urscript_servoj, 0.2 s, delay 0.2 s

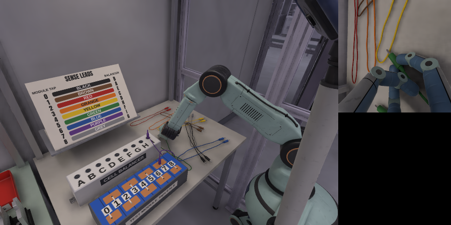R joints -18 49 99 75 -42 149, 615 53 17, 63 -44 -64, -52 38 -77, 21, tips 0 28 102, 11 6 144, -13 6 146. Torso joints 279. Base. Camera -48 664 742, 60 -59 -54, -68 -73 3
servoj([-0.3203, 0.8628, 1.7338, 1.3112, -0.7252, 2.6047])
rq_move(218)
set_thumb([0.000, 0.028, 0.102])
set_index([0.011, 0.006, 0.144])
set_middle([-0.013, 0.006, 0.146])
set_torso([0.279])
set_base([0.000, 0.000, 0.0000])

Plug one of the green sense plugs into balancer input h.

servoj([-0.3236, 0.7834, 1.7853, 1.3137, -0.7209, 2.5934])
rq_move(246)
set_thumb([0.000, 0.028, 0.103])
set_index([0.003, 0.005, 0.141])
set_middle([-0.004, 0.005, 0.142])
